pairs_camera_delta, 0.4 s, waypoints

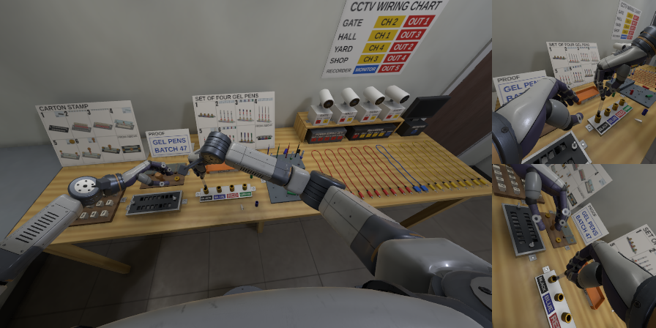R -176 38 642, -3 66 75, -73 -53 43, 0, tips 15 39 125, 24 55 126, 7 51 124, -10 41 61, -21 40 55. L -297 52 621, 72 36 59, -14 91 -39, 24, tips 15 -27 124, 21 -66 126, 4 -66 126, -12 -67 122, -27 -69 109. Base. Head -7 49. Camera 655, 0 -66 -75

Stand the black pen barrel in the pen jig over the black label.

R: position x=+1 y=+6 z=+7 rotation rx=-0.3 ry=-0.5 rz=+0.4 thumb thumb_x=+2 thumb_y=+4 thumb_z=-1 index index_x=-1 index_y=-4 index_z=-1 middle middle_x=+0 middle_y=-1 middle_z=+0 ring ring_x=+0 ring_y=+0 ring_z=+0 little little_x=+0 little_y=+0 little_z=+0 | L: position x=+0 y=+0 z=+0 grip=+1 thumb thumb_x=+0 thumb_y=+0 thumb_z=+0 index index_x=+0 index_y=+0 index_z=+0 middle middle_x=+0 middle_y=+0 middle_z=+0 ring ring_x=+0 ring_y=+0 ring_z=+0 little little_x=+0 little_y=+0 little_z=+0 | base forward=+0 left=+0 turn_left=+0.0
